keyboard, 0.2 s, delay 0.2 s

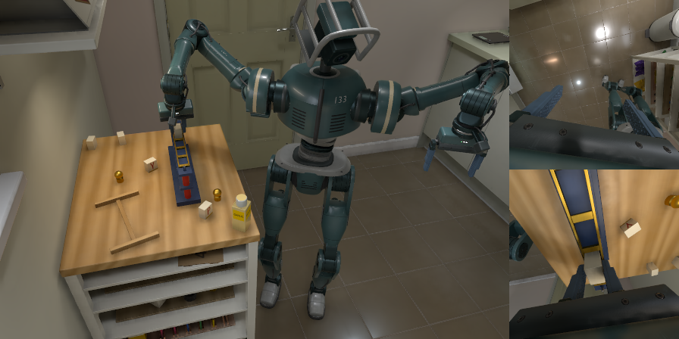R -257 700 1139, -7 95 29, -96 1 -27, 30. L 562 636 846, 0 100 0, -98 0 20, 110. Base. Camera 1845, 1 61 79, 100 -2 0

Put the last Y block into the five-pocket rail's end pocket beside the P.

R> r5 w1 z16
